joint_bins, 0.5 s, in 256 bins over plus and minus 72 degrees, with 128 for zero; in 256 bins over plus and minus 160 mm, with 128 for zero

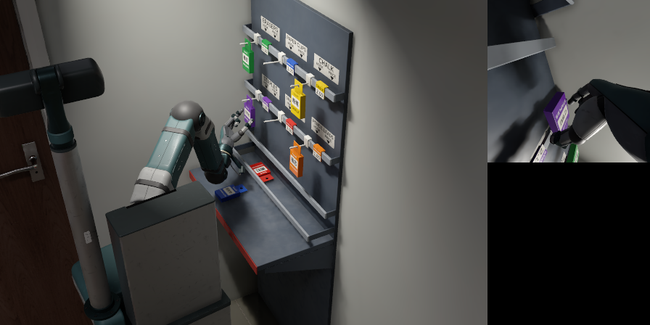R joints 51 58 100 -98 -116, 461 -546 238, -6 -78 63, 100 -8 0, 45, tips 15 6 124, 15 88 126, 6 43 74. Torso joints 603. Base. Camera -1113 344 1287, 72 -40 -57, -50 -86 -3

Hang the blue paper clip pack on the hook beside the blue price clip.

125 112 159 140 154 122 128 128 128 128 128 128 128 128 128 128 128 128 128
